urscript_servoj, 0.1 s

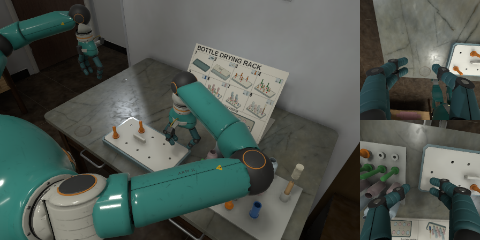R joints 99 67 -61 112 94 -94 -32, 477 -171 894, 1 3 -100, -17 99 3, 40, tips 0 -29 145, 12 28 147, -12 27 146. L joints 98 79 -52 97 -84 104 -47, 521 314 963, 0 1 -100, 0 -100 -1, 49, tips 0 33 145, 12 -33 146, -12 -33 147. Torso joints 390. Base. Camera -6 -512 1508, 61 44 -66, 60 -80 1
servoj([1.7323, 1.1713, -1.0568, 1.9538, 1.6319, -1.6349, -0.5549]) # right
rq_move(175) # right
set_thumb([0.000, -0.029, 0.145]) # right
set_index([0.012, 0.028, 0.147]) # right
set_middle([-0.012, 0.027, 0.146]) # right
servoj([1.7072, 1.3788, -0.9051, 1.6882, -1.4588, 1.8132, -0.8272]) # left
rq_move(156) # left
set_thumb([0.000, 0.033, 0.145]) # left
set_index([0.012, -0.033, 0.146]) # left
set_middle([-0.012, -0.033, 0.147]) # left
set_torso([0.390])
set_base([0.000, 0.000, 0.0000])

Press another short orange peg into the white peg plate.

servoj([1.6982, 1.3115, -1.0486, 1.9967, 1.6707, -1.6098, -0.8017]) # right
set_index([0.012, 0.027, 0.146]) # right
servoj([1.7066, 1.3785, -0.9058, 1.6880, -1.4597, 1.8131, -0.8275]) # left
rq_move(155) # left
set_thumb([0.000, 0.034, 0.145]) # left
set_base([0.000, 0.000, -0.0001])
